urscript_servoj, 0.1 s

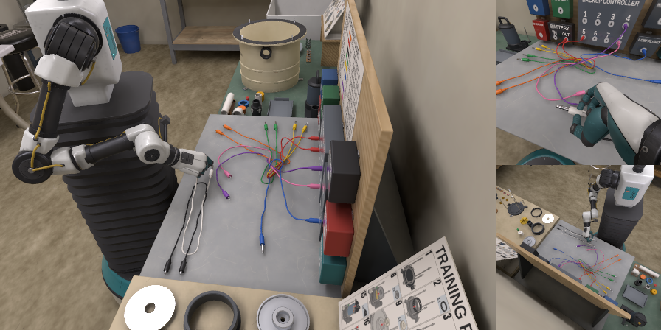R joints -37 18 136 20 -51 41, 285 -204 840, 13 52 -84, 95 -30 -4, 1, tips 18 34 107, 18 56 108, 7 44 63, -10 42 57, -22 42 51. Torso joints 379. Base. Camera 341 -1115 1583, 9 76 -64, 99 -16 -5
servoj([-0.6450, 0.3210, 2.3674, 0.3481, -0.8816, 0.7096])
rq_move(252)
set_thumb([0.018, 0.034, 0.107])
set_index([0.018, 0.056, 0.108])
set_middle([0.007, 0.044, 0.063])
set_ring([-0.010, 0.042, 0.057])
set_little([-0.022, 0.042, 0.051])
set_torso([0.379])
set_base([0.000, 0.000, 0.0000])

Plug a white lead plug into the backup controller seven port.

servoj([-0.4928, 0.3574, 2.4106, 0.2698, -1.1205, 1.0155])
rq_move(255)
set_thumb([0.019, 0.048, 0.099])
set_index([0.022, 0.042, 0.100])
set_ring([-0.010, 0.042, 0.056])
set_base([0.000, 0.000, -0.0005])
